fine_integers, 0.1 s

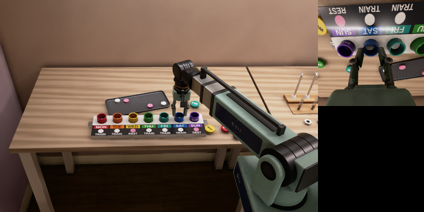R 301 -502 913, 0 0 -100, 100 1 0, 38. Base. Camera 467 568 1842, -5 -77 -64, -100 4 3
30078,-50247,91331,-22033,-22352,-29,3810,0,0,0

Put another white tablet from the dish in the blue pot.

31630,-50178,92768,-22034,-22363,-25,3808,-6,0,0
